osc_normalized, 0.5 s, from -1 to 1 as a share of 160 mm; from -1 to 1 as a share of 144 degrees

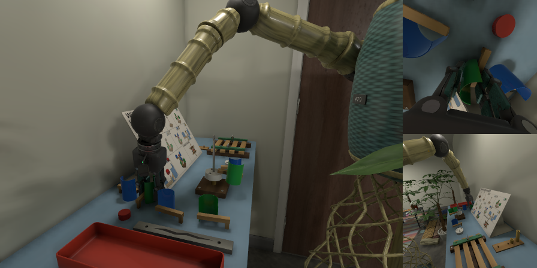R 806 132 35, 11 -20 -97, 99 -10 13, 35. Base. Camera 565 651 344, 16 -96 -23, -99 -16 0

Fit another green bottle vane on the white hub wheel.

[-0.298, -0.111, 0.396, -0.003, 0.003, 0.019, 0.45, 0.000, 0.000, 0.000]
